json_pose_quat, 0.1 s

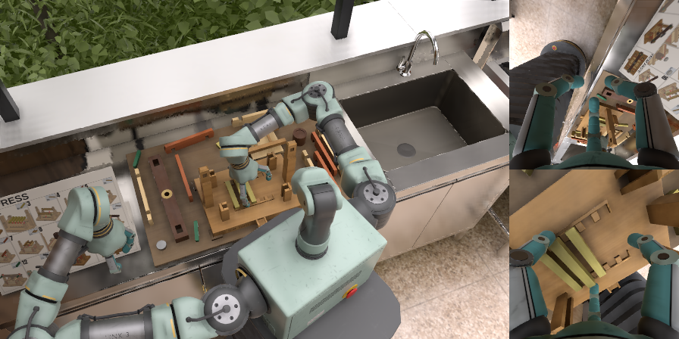R 428 -129 78, -5 -21 -98, -97 -23 10, 118, tips 0 -70 147, 54 31 148, -60 35 147. L 333 342 306, 0 0 -100, 78 62 0, 36, tips 0 27 147, 22 -13 147, -22 -13 146. Base. Camera -245 350 1352, 46 -34 -82, -59 -81 0
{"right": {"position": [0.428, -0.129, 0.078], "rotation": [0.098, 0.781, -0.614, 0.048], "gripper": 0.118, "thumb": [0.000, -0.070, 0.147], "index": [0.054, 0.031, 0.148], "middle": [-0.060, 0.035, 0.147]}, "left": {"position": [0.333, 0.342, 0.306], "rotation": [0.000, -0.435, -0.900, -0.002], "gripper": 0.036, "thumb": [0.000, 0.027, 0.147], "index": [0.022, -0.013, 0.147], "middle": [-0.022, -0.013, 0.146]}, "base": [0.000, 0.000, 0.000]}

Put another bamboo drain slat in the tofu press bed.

{"right": {"position": [0.428, -0.128, 0.070], "rotation": [0.086, 0.784, -0.612, 0.054], "gripper": 0.103, "thumb": [0.000, -0.066, 0.148], "index": [0.054, 0.032, 0.148], "middle": [-0.056, 0.030, 0.148]}, "left": {"rotation": [0.000, -0.435, -0.900, -0.003]}}
